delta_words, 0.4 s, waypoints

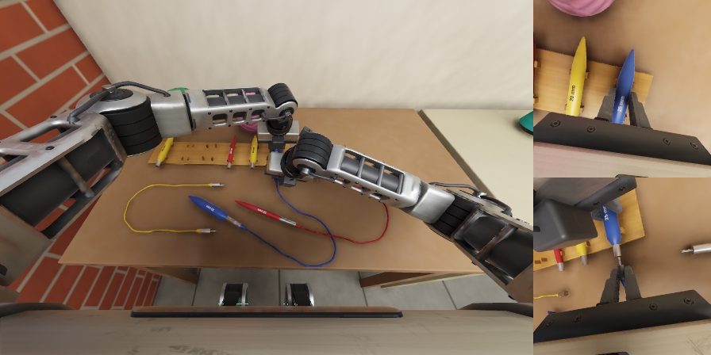R 32 422 313, -24 88 41, 96 28 -3, 11. L 32 423 423, 1 96 27, 100 0 -3, 23. Base. Head 0 54. Camera 451, 0 81 59, 100 0 0

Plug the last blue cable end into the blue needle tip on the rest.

R away 14 tipaway 0 close 11 L near 3 tipaway 0 close 23 B500500500
